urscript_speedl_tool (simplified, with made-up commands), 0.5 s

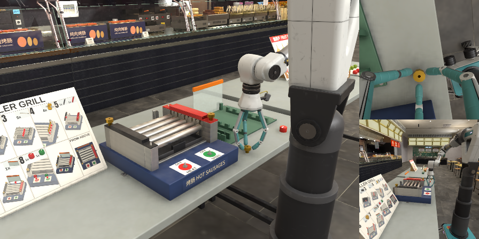R 238 516 1032, 0 100 0, 4 0 -100, 33, tips 0 -23 199, 20 11 199, -20 11 199. Base. Camera 1326, -1 37 93, 100 2 0

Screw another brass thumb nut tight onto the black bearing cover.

speedl(in_tool([0.000, 0.001, 0.002, 0.00, 0.00, 0.00]), a=5)
rq_move(214)
set_thumb([0.000, 0.008, 0.000])
set_index([-0.008, -0.005, 0.001])
set_middle([0.008, -0.004, 0.000])
set_base([0.000, 0.000, 0.000])
